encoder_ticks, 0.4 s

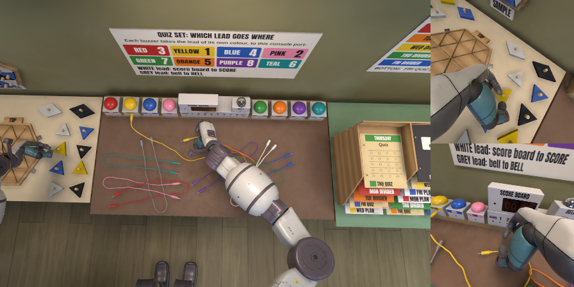R joints 95 48 -93 92 52 -37 76, 836 -170 87, 5 42 -91, 99 -11 0, 10, tips 24 37 133, 26 80 135, 9 55 93. L joints 48 54 -20 86 60 -75 79, 753 481 75, 10 -66 -74, -49 -68 54, 9, tips 24 -37 133, 26 -79 136, 8 -54 93. Torso joints 493. Base. Camera 550 -255 1236, 22 0 -98, 2 -100 1
3124,2599,993,3093,2642,1628,2909,10,24,37,133,26,80,135,9,55,93,2594,2659,1821,3026,2736,1193,2941,9,24,-37,133,26,-79,136,8,-54,93,493,0,0,2048

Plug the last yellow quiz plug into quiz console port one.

3154,2572,942,2985,3029,1728,2426,10,23,36,134,26,80,136,9,55,92,2594,2659,1821,3026,2737,1193,2941,9,24,-38,133,26,-80,135,8,-54,93,492,0,0,2048
